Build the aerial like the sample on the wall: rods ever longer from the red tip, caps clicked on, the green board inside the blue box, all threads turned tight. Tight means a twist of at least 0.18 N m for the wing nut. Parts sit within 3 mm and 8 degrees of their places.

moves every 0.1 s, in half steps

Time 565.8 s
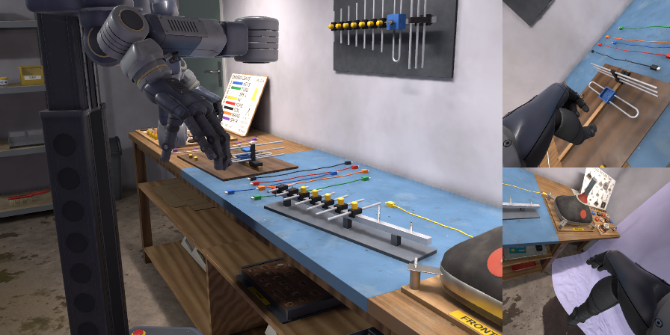C515 R473548455500600500591500458096t515488623i521606624m504606625r487607622l472604602e501501514 L460572707505600501401505487014t515474624i515432625m506457574r490460566l479461560e433570649

L424514567500488502500e492486540
L435528559500490500500e507488531
L447542549500490500500e515492520
L461556535e519498505
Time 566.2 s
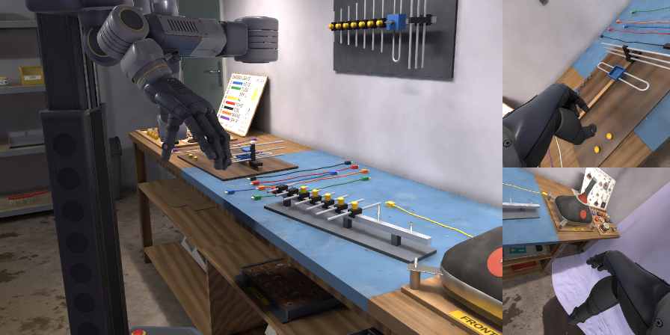C515 R473548455500600500591500458096t515488623i521606624m504606625r487607622l472604602e501501514 L446578720505600500402505479014t515474624i515432625m506457574r490460566l479461560e433567656

L477564518502496502500e523504492
L489566506e526508484
L496568501e523508482
L498564500e515508481
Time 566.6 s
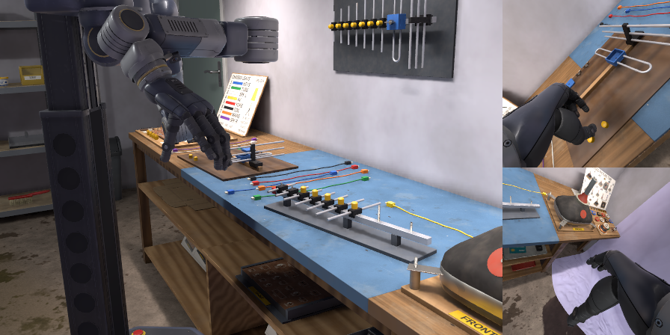C515 R473548455500600500591500458096t515488623i521606624m504606625r487607622l472604602e501501514 L443593723505600501403505478014t515474624i515432625m506457574r490460566l479461560e438568654

L498560498
L498546498
L498522498
hold
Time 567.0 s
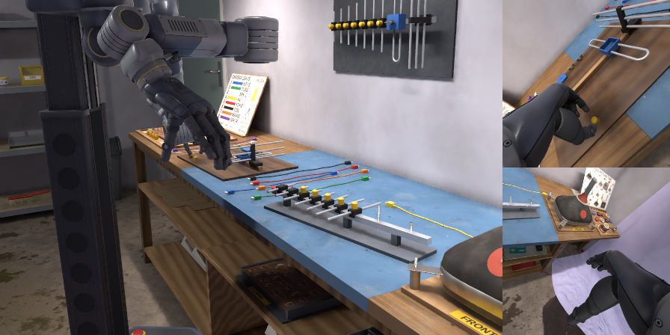C515 R473548455500600500591500458096t515488623i521606624m504606625r487607622l472604602e501501514 L443603722505600501403505478014t515474624i515432625m506457574r490460566l479461560e438570651

L498498500
hold
L500504500
L500514498
L500522498
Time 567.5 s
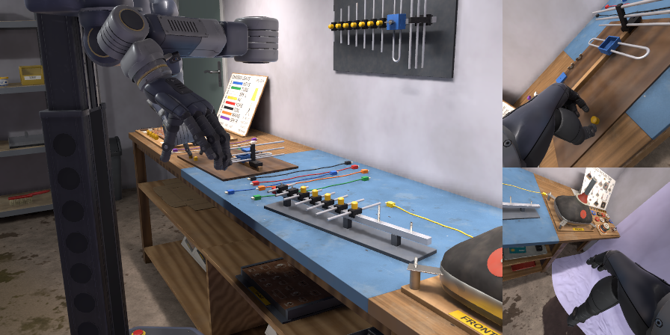C515 R473548455500600500591500458096t515488623i521606624m504606625r487607622l472604602e501501514 L443604722504600501403505477014t515474624i515432625m506457574r490460566l479461560e438570651

L498524498
L498520498
hold
hold
